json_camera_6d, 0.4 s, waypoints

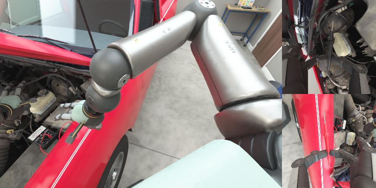R -219 106 437, -57 43 70, -79 -53 -31, 3, tips 0 -13 128, 23 78 145, 0 8 130, -23 88 140. L -557 25 572, -33 -25 91, 18 93 32, 3, tips 0 12 128, 23 -78 145, 0 -9 132, -23 -77 145. Base. Head -25 48. Camera 1644, 0 -67 -74
{"right": {"position": [-0.219, 0.106, 0.437], "rotation": [-0.238, 0.725, -0.646, -0.786, -0.535, -0.311], "gripper": 0.003, "thumb": [0.000, -0.013, 0.128], "index": [0.023, 0.078, 0.145], "middle": [0.000, 0.008, 0.130], "ring": [-0.023, 0.088, 0.140]}, "left": {"position": [-0.557, 0.025, 0.572], "rotation": [0.925, -0.273, 0.263, 0.184, 0.929, 0.321], "gripper": 0.003, "thumb": [0.000, 0.012, 0.128], "index": [0.023, -0.078, 0.145], "middle": [0.000, -0.009, 0.132], "ring": [-0.023, -0.077, 0.145]}, "base": [0.000, 0.000, 0.000], "head": [-0.437, 0.836]}

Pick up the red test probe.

{"right": {"position": [-0.186, 0.061, 0.487], "rotation": [-0.401, 0.688, -0.604, -0.707, -0.652, -0.274], "gripper": 0.000, "thumb": [0.000, -0.004, 0.123], "index": [0.023, 0.079, 0.144], "middle": [0.000, -0.005, 0.122], "ring": [-0.023, 0.090, 0.140]}, "left": {"position": [-0.529, 0.001, 0.604], "rotation": [0.953, -0.143, 0.267, 0.045, 0.938, 0.343], "gripper": 0.000, "thumb": [0.000, 0.004, 0.124], "index": [0.023, -0.078, 0.145], "middle": [0.000, 0.005, 0.123], "ring": [-0.023, -0.077, 0.145]}, "base": [0.000, 0.000, 0.000], "head": [-0.437, 0.836]}
